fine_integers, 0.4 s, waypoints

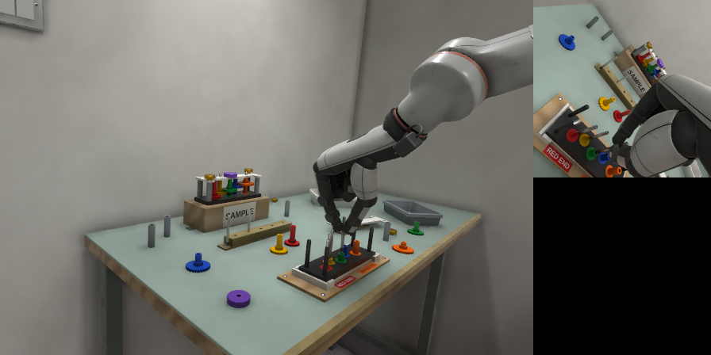R 455 279 895, 25 -17 -95, 73 68 7, 0, tips 21 55 176, 24 76 178, 9 64 89, -14 61 80, -31 59 72. Base. Camera -83 515 1065, 97 -16 -17, -15 -99 7
45506,27871,89457,11440,25945,-791,0,2133,5519,17601,2354,7598,17791,925,6405,8894,-1423,6091,7969,-3112,5932,7222,0,0,0

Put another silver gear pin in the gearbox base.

45678,27886,89112,11442,25945,-778,40,2240,6653,17280,2526,6493,17383,922,6402,8876,-1443,6131,7940,-3030,5873,7317,48,4,-4
